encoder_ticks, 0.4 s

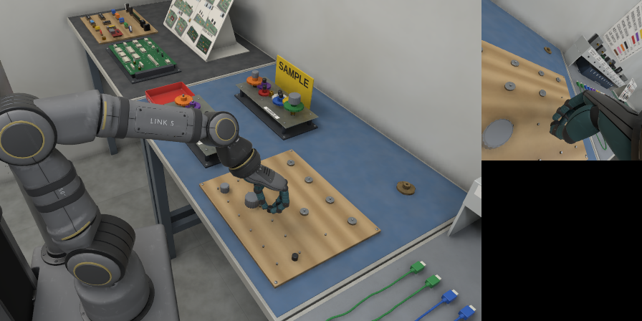R joints 17 -22 30 131 -20 41 54, 396 46 59, 0 -1 -100, 89 -46 0, 6, tips 13 30 104, 20 49 105, 5 48 105. Torso joints 362. Base. Camera 179 -505 669, 20 74 -64, 97 -25 1
2237,1801,2393,3537,1819,2517,2660,6,13,30,104,20,49,105,5,48,105,362,0,0,2048

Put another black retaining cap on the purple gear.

2147,1803,2499,3428,1859,2626,2670,0,13,37,102,19,45,104,6,46,104,362,0,0,2048
